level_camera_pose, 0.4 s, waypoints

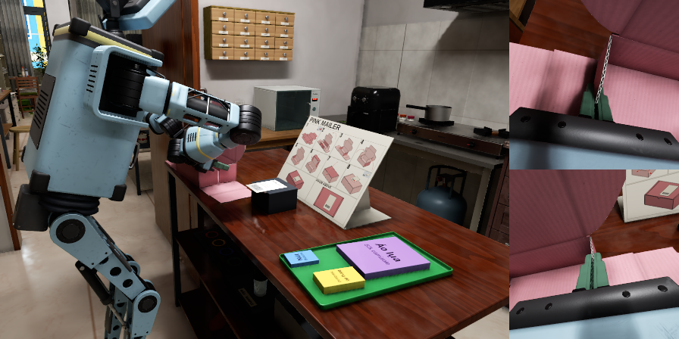R -106 412 1286, 76 42 50, 54 2 -84, 2. L -245 454 1482, 45 84 29, 54 -1 -84, 2. Base. Camera 481, 1 31 95, 100 -2 0
R473603571576542550554502416002 L439613620545584529554499416002 B500500500

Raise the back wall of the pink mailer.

R474605572574545549554501416026 L439615620546584529554500416000
